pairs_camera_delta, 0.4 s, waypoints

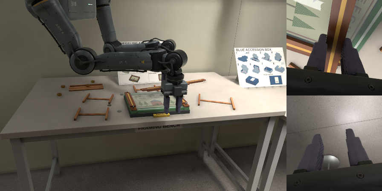R 119 59 912, -3 93 37, 98 -5 21, 40. L 122 -53 1197, -2 93 37, -43 -34 84, 27. Base. Camera 485, 3 -93 -37

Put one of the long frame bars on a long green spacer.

R: position x=+0 y=+0 z=+0 | L: position x=-21 y=+10 z=-26 rotation rx=-0.2 ry=-1.8 rz=-0.7 grip=-27 | base forward=+0 left=+0 turn_left=+0.0
